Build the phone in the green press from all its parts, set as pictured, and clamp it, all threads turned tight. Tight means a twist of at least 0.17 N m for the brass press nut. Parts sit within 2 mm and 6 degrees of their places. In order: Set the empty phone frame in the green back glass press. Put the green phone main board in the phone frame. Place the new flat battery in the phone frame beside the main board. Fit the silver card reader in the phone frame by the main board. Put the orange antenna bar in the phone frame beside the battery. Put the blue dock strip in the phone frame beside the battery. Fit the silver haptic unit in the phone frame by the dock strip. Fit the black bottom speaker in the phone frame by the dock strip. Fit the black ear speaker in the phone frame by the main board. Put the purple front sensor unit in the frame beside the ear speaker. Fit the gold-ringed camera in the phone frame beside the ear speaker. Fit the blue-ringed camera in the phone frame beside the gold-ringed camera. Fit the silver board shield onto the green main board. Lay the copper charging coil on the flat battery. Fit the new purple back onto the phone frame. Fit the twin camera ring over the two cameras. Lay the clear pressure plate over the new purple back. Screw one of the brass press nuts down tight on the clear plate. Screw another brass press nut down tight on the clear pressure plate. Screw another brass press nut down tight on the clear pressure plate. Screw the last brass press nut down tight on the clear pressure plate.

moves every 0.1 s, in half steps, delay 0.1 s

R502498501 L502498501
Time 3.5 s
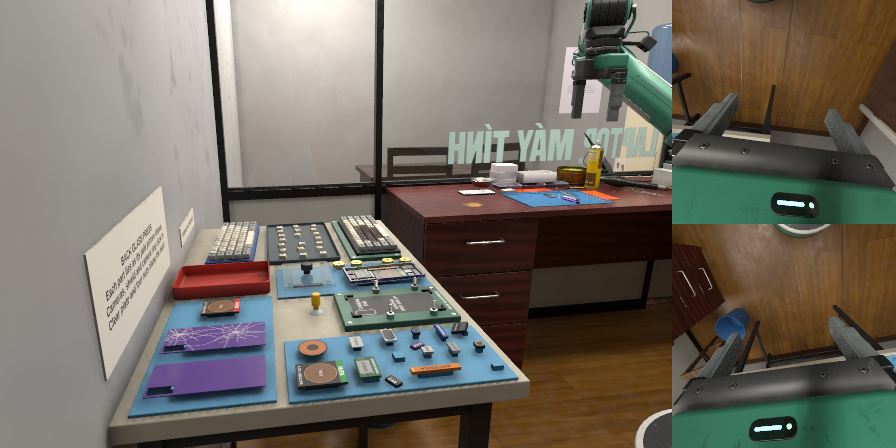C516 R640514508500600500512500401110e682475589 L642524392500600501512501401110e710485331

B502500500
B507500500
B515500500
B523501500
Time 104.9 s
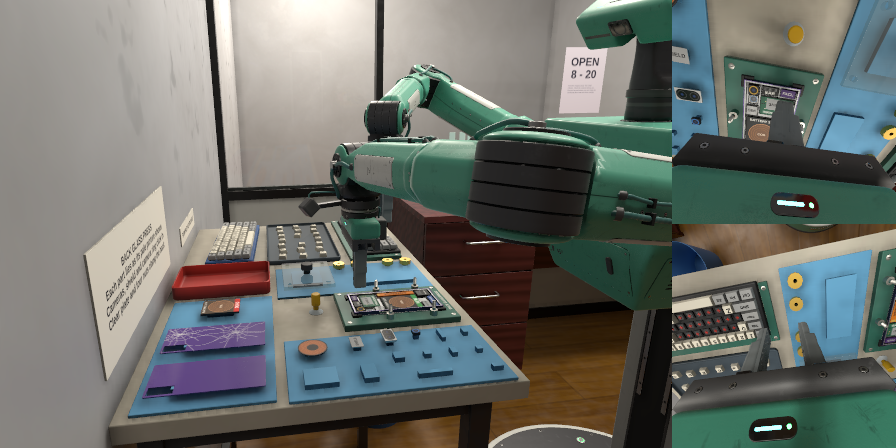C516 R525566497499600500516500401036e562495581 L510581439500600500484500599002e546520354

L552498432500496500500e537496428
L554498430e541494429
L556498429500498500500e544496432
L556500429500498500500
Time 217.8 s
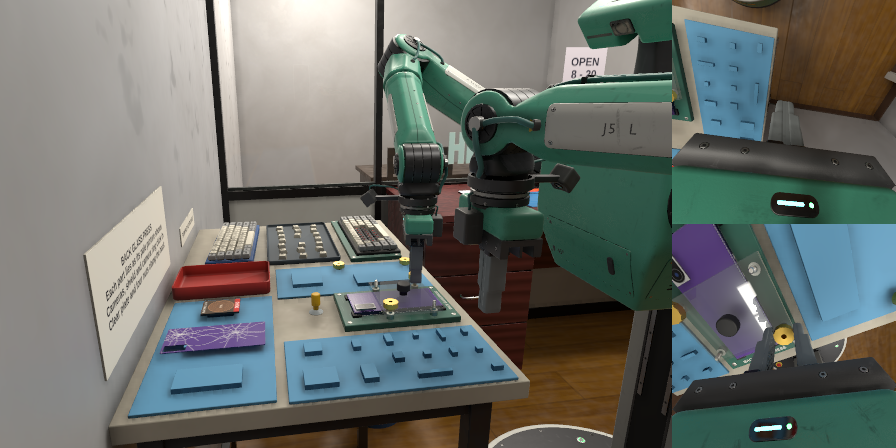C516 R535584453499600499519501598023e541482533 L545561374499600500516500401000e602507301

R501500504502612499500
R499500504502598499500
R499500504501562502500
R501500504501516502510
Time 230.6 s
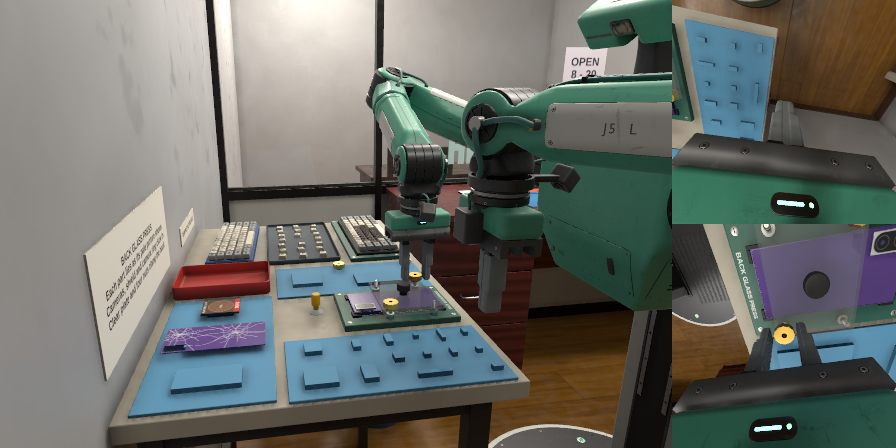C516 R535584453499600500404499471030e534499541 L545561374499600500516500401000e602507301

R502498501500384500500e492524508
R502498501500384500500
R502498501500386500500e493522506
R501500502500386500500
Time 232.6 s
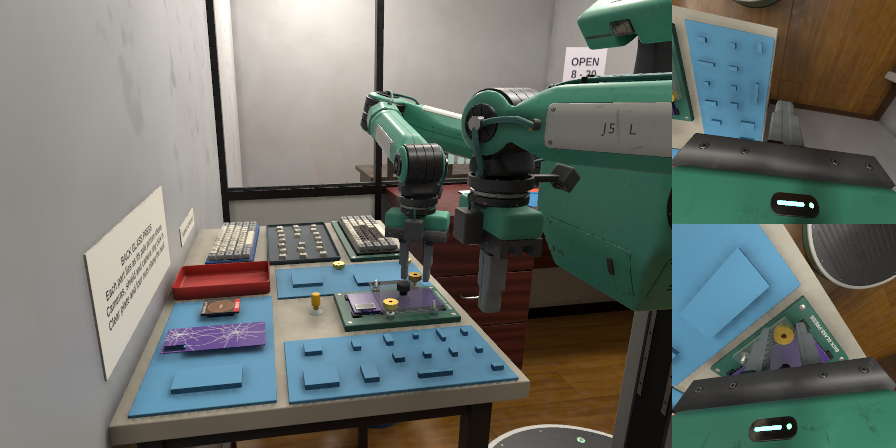C516 R535584453499600500593501463030e530512544 L545561374499600500516500401000e602507301

R502498501498614501500
R502498501498616501500e505480497
R501498502500616500500
R501498502500616500492
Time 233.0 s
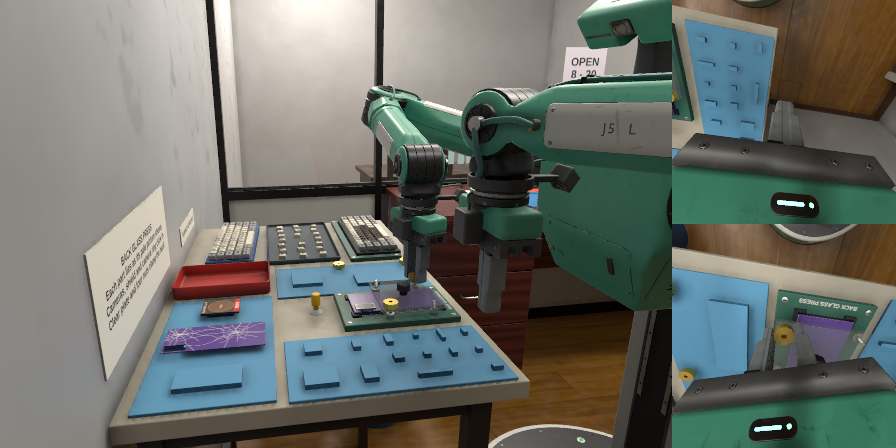C516 R535584453499600500538500407024e531509544 L545561374499600500516500401000e602507301

R501498502500616500500e505480497
R501498502500616500500
R501498502500616500500
R501498504500616500500e507478494
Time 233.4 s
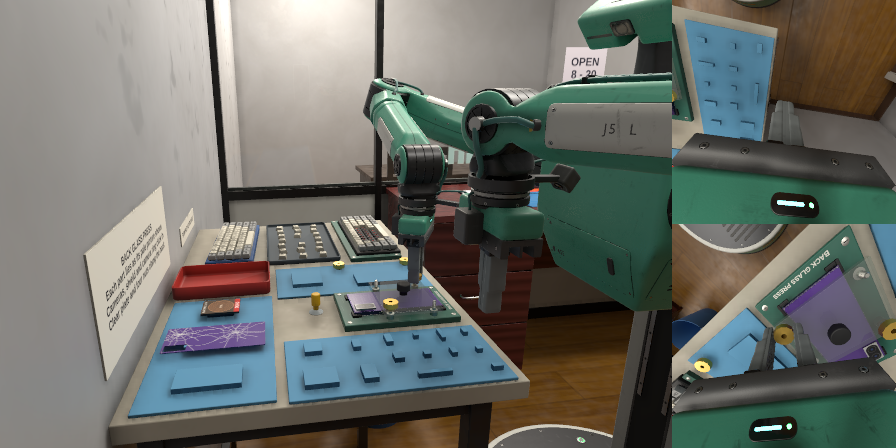C516 R535584453499600500456500410024e532505542 L545561374499600500516500401000e602507301

R501498504500614500500
R501498504500614500500
R501498504500616500500e508474492
R501498504500616500500
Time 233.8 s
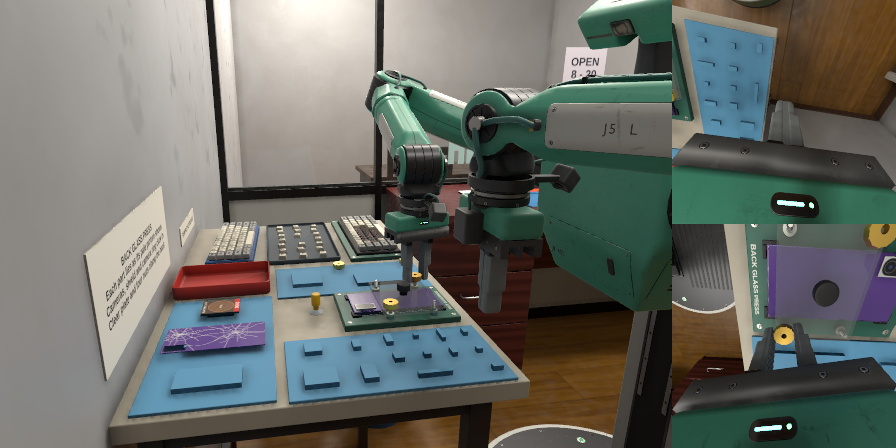C516 R535584453499600500404499472023e533500541 L545561374499600500516500401000e602507301

R501498504500616500500
R501498504500616500500e511470487
R501498504502614499500
R501498504502616499500
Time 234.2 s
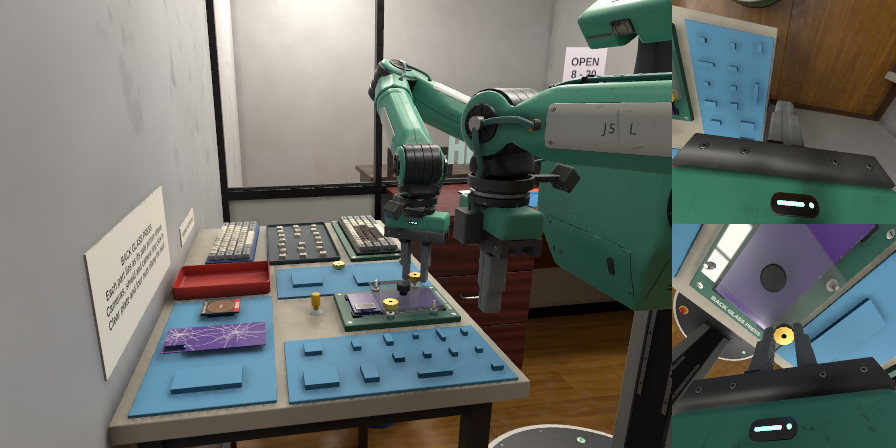C516 R535584453499600499415500553023e535494539 L545561374499600500516500401000e602507301

R501498504500616500500
R501498504501614502500e516466483
R501498504501614502500
R501498504500616500500
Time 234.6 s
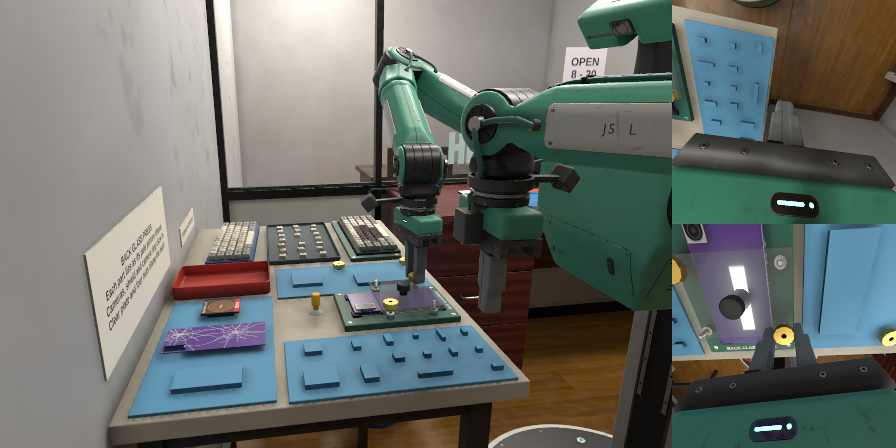C516 R535584453499600499482500598023e538488536 L545561374499600500516500401000e602507301

R501498504500614500500e519462476
R501498504502614499500
R501498504502608499500
R501498504500592500500
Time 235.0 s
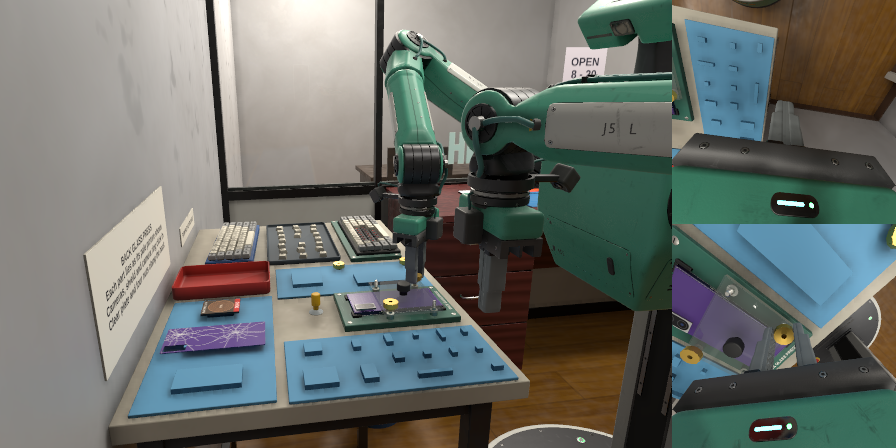C516 R535584453499600500560501580023e542480532 L545561374499600500516500401000e602507301

R501498504500556500500
R501498504500514500510
R502498501500456500507
R502498501500410500500e480530520
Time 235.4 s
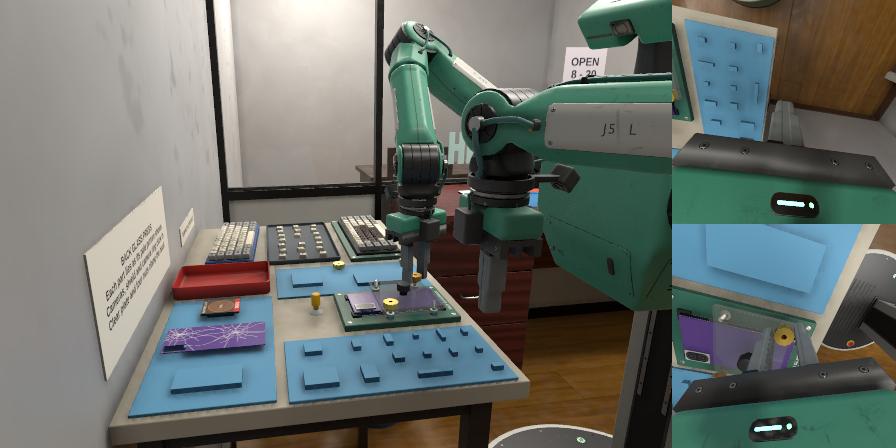C516 R535584453499600500581501559033e544476529 L545561374499600500516500401000e602507301

R502498501500390500500
R502498501500384500500
R502500501500384500500
R501500502500384500500e482536519
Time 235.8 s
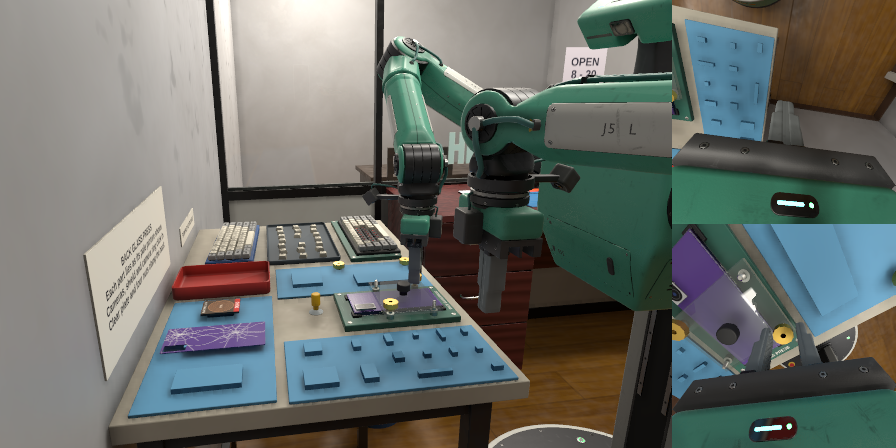C516 R535584453499600500515500599030e540483534 L545561374499600500516500401000e602507301

R501498502498384501500
R502498501498384501500
R502498501500386500500e485532512
R502500501500386500500
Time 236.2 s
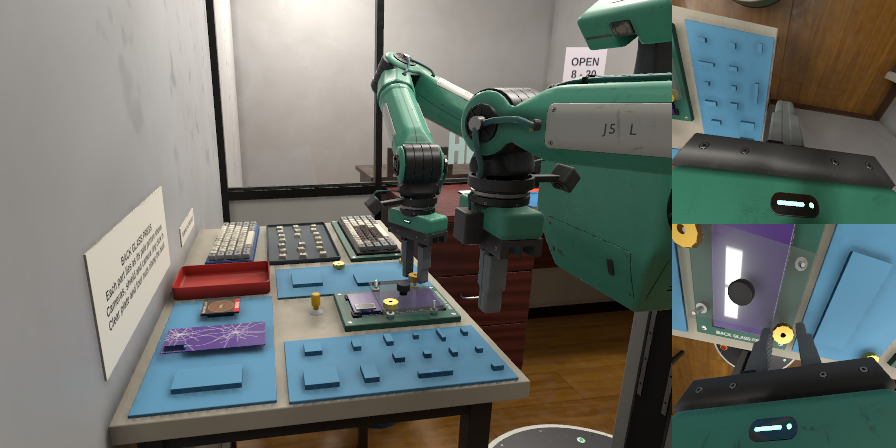C516 R535584453499600500436500577030e537491538 L545561374499600500516500401000e602507301

R502498501500386500500e488528509
R501498502500384500500
R500498500498384501500e490528509
R502500501498384501500
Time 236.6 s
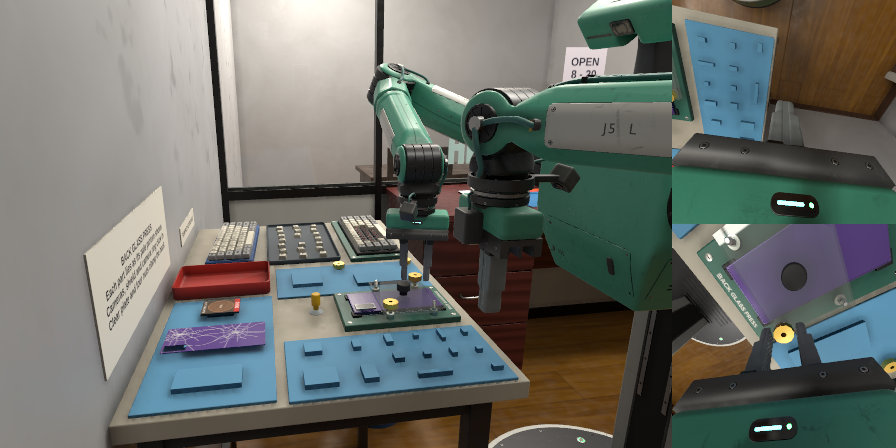C516 R535584453499600500400499505030e534496540 L545561374499600500516500401000e602507301

R502498501500384500500
R501498502500386500500e493522504
R500498500500386500500
R502500501500384500500
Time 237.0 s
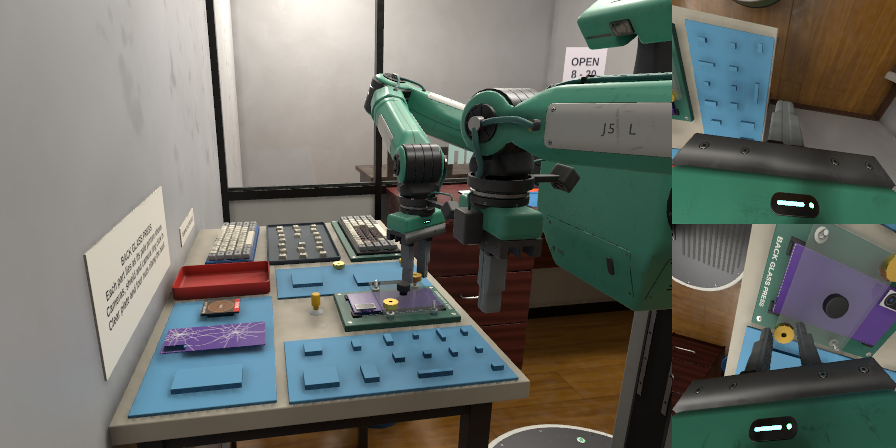C516 R535584453499600500429499429030e533502542 L545561374499600500516500401000e602507301

R502500501500384500500e492526502
R502500501500386500500
R502498501500384500500e495520503
R502498501500384500500
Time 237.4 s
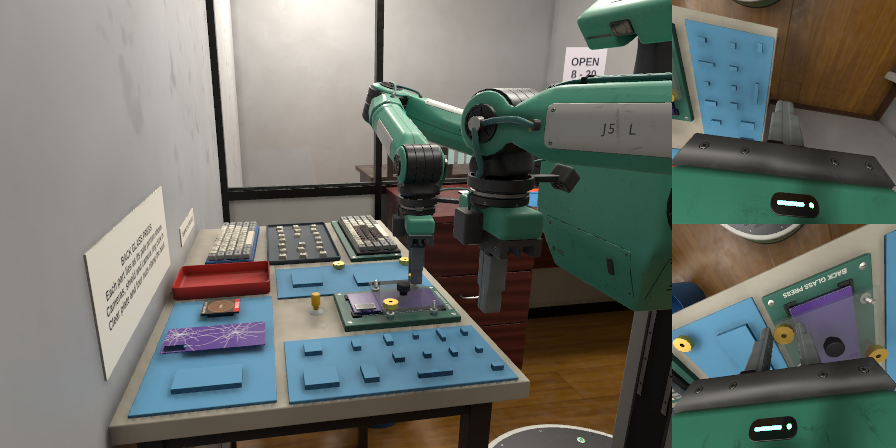C516 R535584453499600500505500400030e531507543 L545561374499600500516500401000e602507301

R501498502500384500500e495518503
R501498502498386501500
R501498502498386501500e497518503
R502500501500394500500
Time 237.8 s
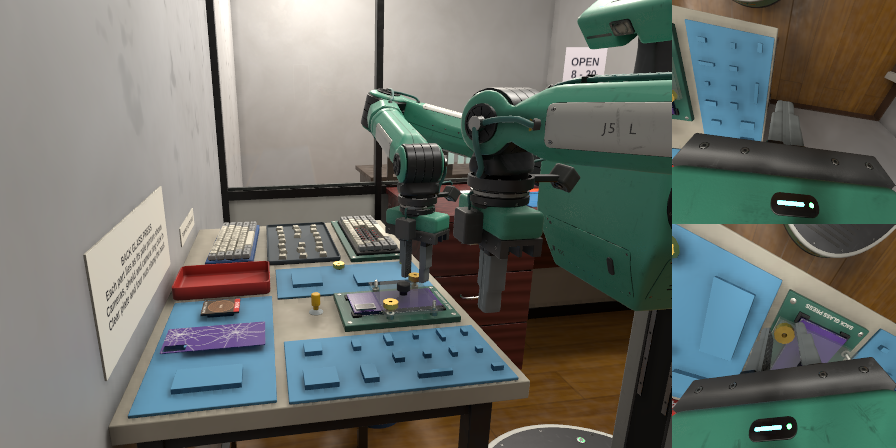C516 R535584453499600499578500438030e530511544 L545561374499600500516500401000e602507301

R502498501501432502500
R502500501501480502488
R502498501500542500500
R502498501500588500500e503486495
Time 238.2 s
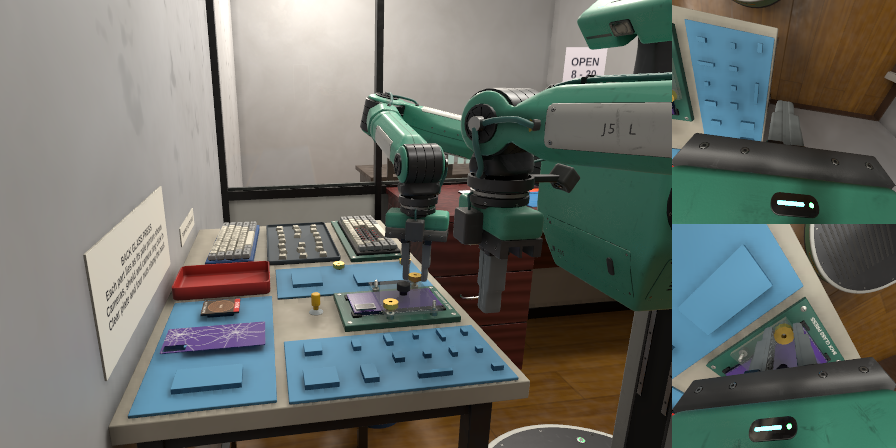C516 R535584453499600500595501469023e530513544 L545561374499600500516500401000e602507301

R502498501500610500500
R501498502500616500494e505480495
R501498502500616500500
R501498502500616500500e503482497
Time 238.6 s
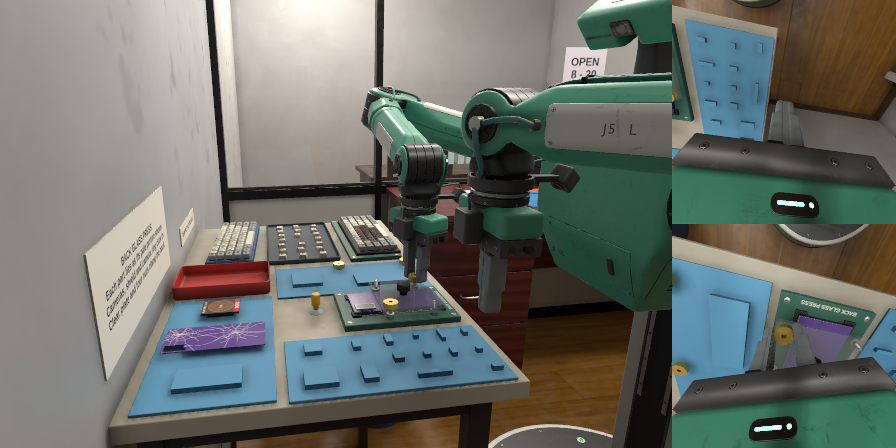C516 R535584453499600500544501410022e531510544 L545561374499600500516500401000e602507301

R501498502498616501500
R501498502498616501500e505480497
R501498502500614500500
R501498502500616500500e507478494
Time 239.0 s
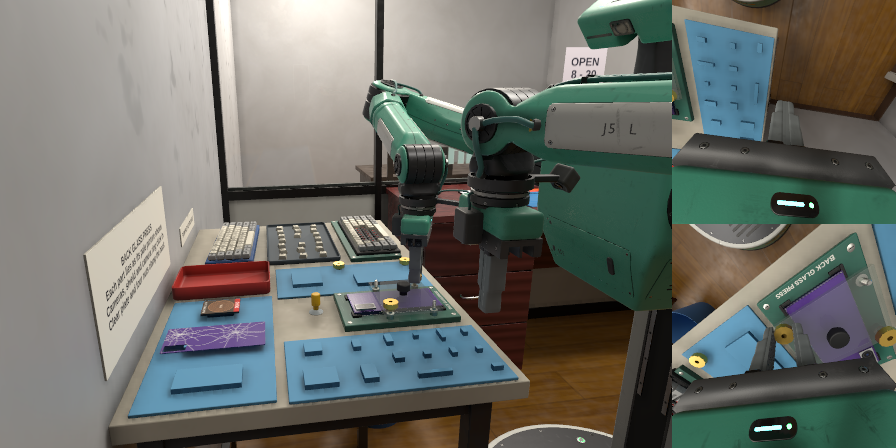C516 R535584453499600500463500407022e531506543 L545561374499600500516500401000e602507301

R501498504500614500500
R501498504500616500500e507476496
R501498504500616500500
R501498504500614500500e508474492
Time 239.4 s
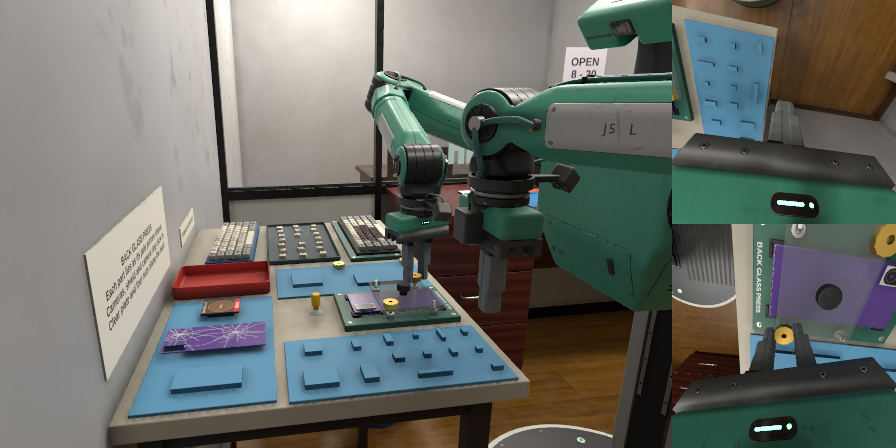C516 R535584453499600500406499465022e533501541 L545561374499600500516500401000e602507301

R501498504500616500500
R501498504500614500500
R501498504500616500500e511472489
R501498504500616500500
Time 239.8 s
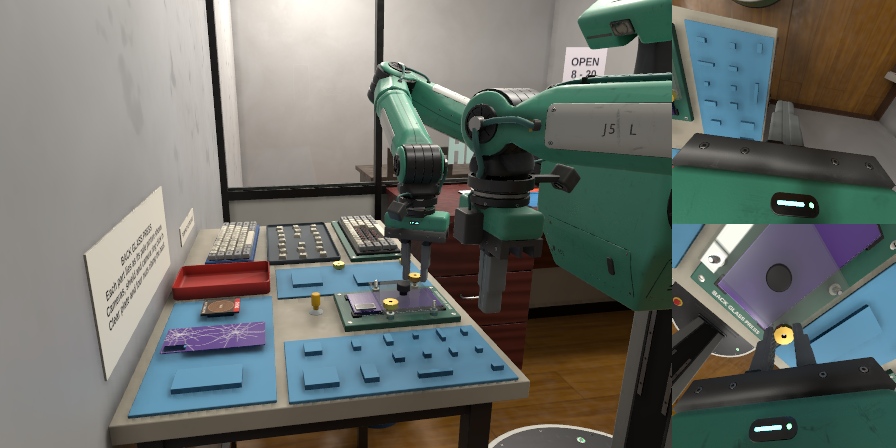C516 R535584453499600500411499545022e535496540 L545561374499600500516500401000e602507301

R501498504500616500500
R503498505500616500500e512468484
R503498505500616500500
R503498503500616500500
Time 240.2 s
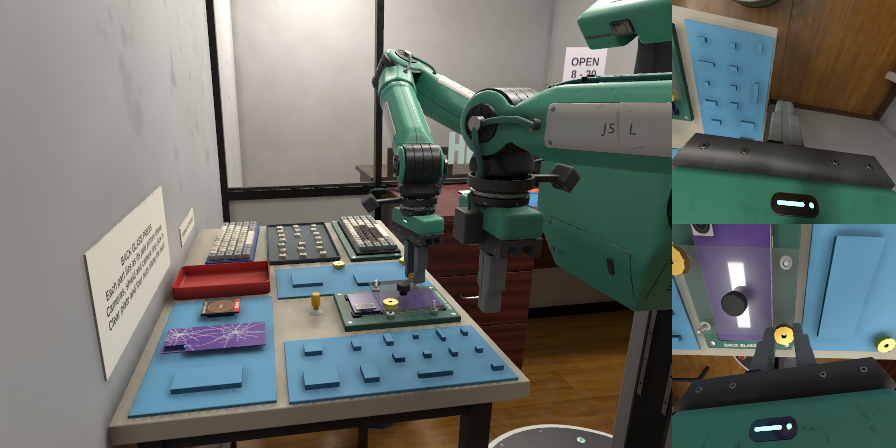C516 R535584453499600499474500597022e537489537 L545561374499600500516500401000e602507301

R503498503500616500500e519464478
R501498504500610500500
R501498504502572499500
hold
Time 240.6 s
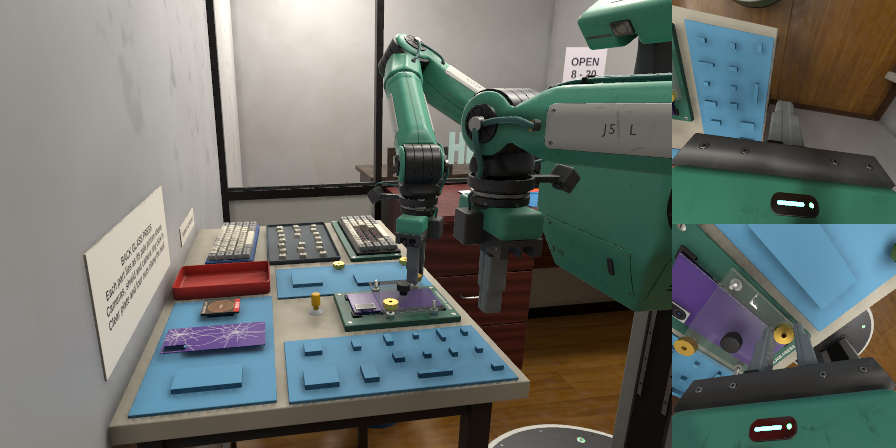C516 R535584453498600499549501587024e541482533 L545561374499600500516500401000e602507301

R501498504500506500492
hold
hold
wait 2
R501498504500524500500
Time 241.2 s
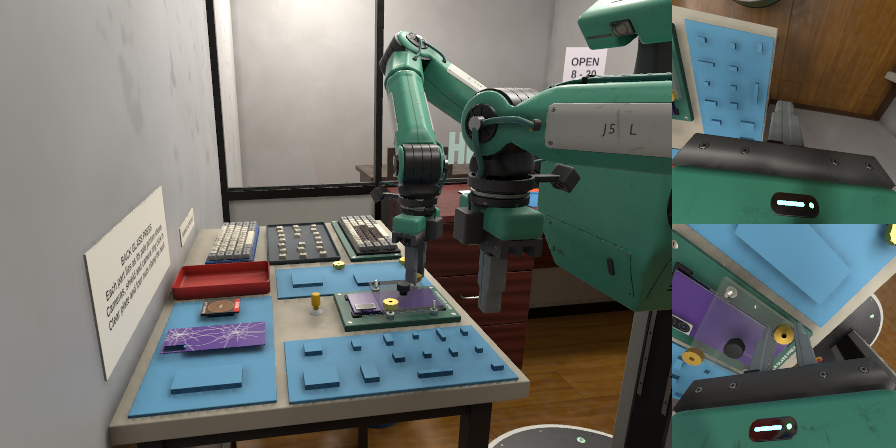C516 R535584453499600500554501584024e542480532 L545561374499600500516500401000e602507301

R501498504500544500500
R503498503500534500500
R503498503500512500504
hold
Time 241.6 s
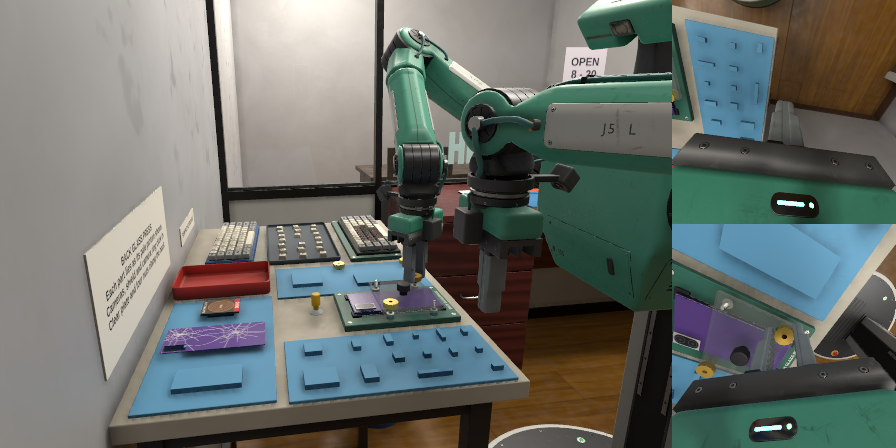C516 R535584453499600499571501571023e543479531 L545561374499600500516500401000e602507301

hold
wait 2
R503498503500538500500
R503498503500570500500
R502498501500556500500
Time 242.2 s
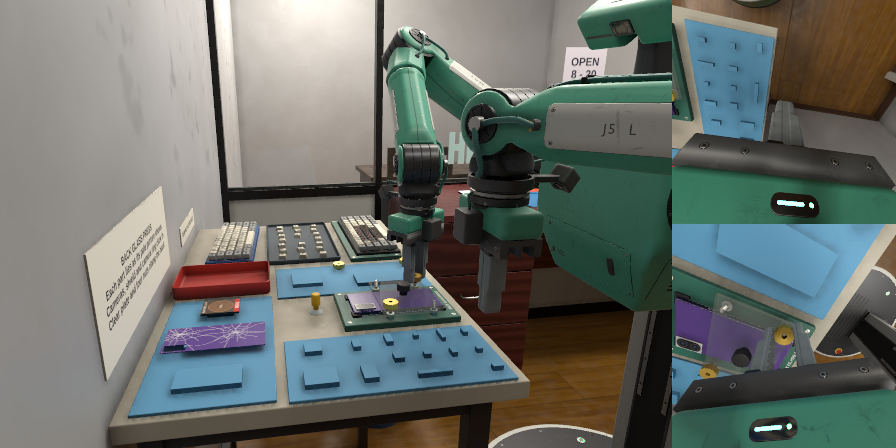C516 R535584453499600499577501563023e543478530 L545561374499600500516500401000e602507301

R502498501500522500500
R502498501500506500500
hold
hold
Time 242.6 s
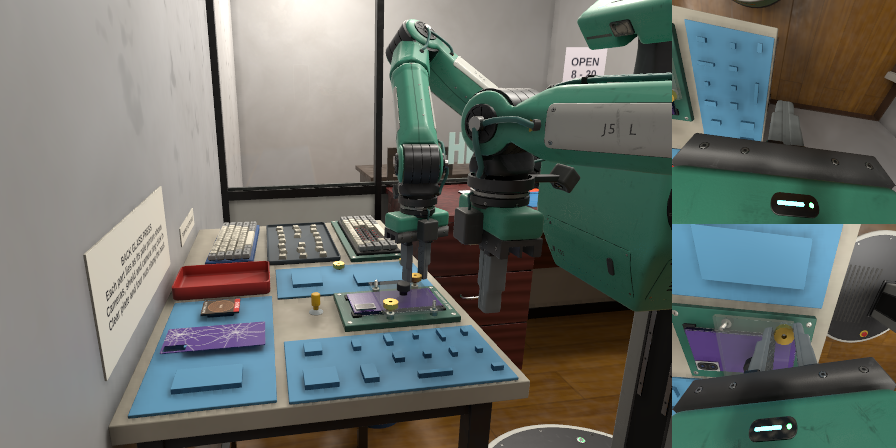C516 R535584453499600500591501542024e545475528 L545561374499600500516500401000e602507301

R501498502500500500510
R501498502500500500506
hold
hold
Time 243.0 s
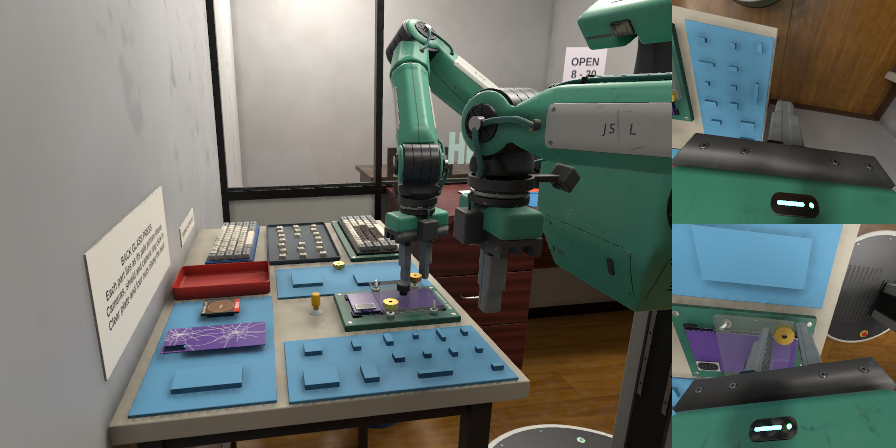C516 R535584453499600500591501542030e545475528 L545561374499600500516500401000e602507301

R502498501
R503490503
R503482503
R502480506500492500500
R501484512500480500500
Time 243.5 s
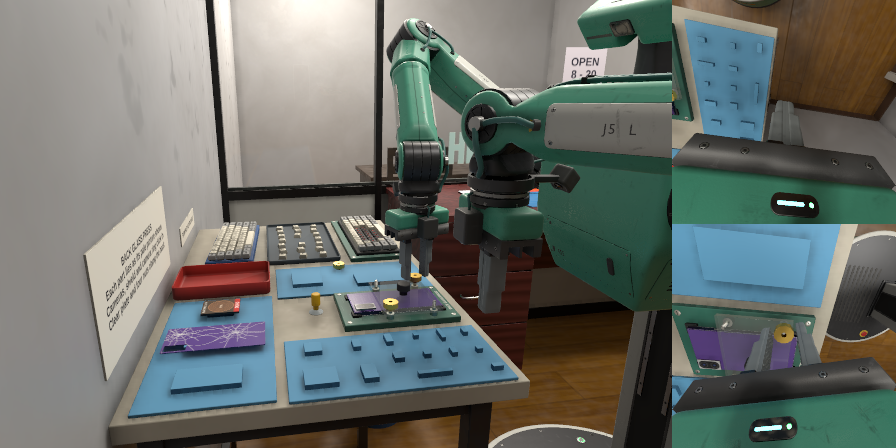C516 R535583453499600500591501542030e546474529 L545561374499600500516500401000e602507301

R501486527500452500500e498512538
R501488543500426500500e498522561
R501492560500410500500e498534577
R504498567500404500505e500540587
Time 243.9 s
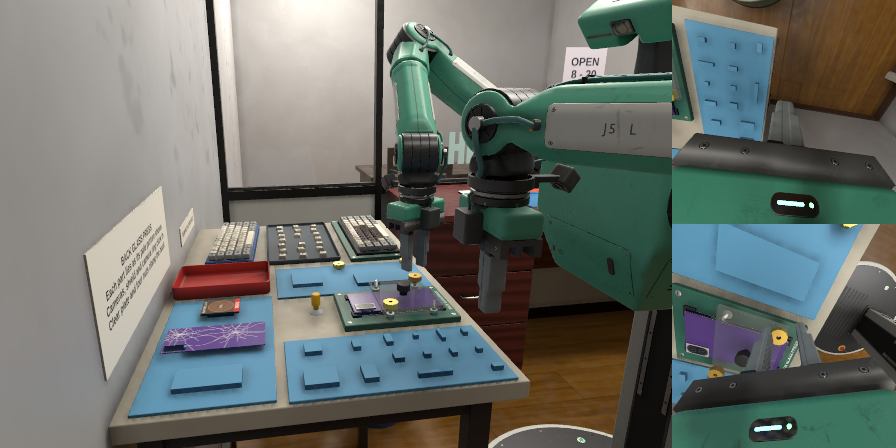C516 R535580458499600500573501569030e546476537 L545561374499600500516501401000e602507301

R502498570500400500500e507542587
R500498570500400500500e513542586
R500498570502400499500e516544585
R502500570502398499500e522544581
